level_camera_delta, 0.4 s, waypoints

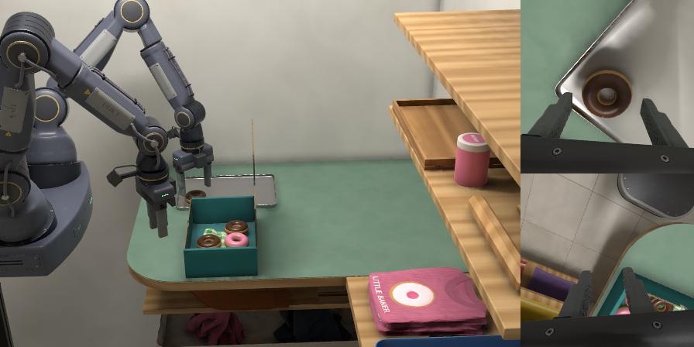R -248 817 1412, 0 100 0, -52 0 85, 35. L -210 950 1870, 0 100 0, 76 0 64, 77. Base. Camera 1000, -1 44 90, 100 2 0

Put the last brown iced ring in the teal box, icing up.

L500529499500499500494 B500500500
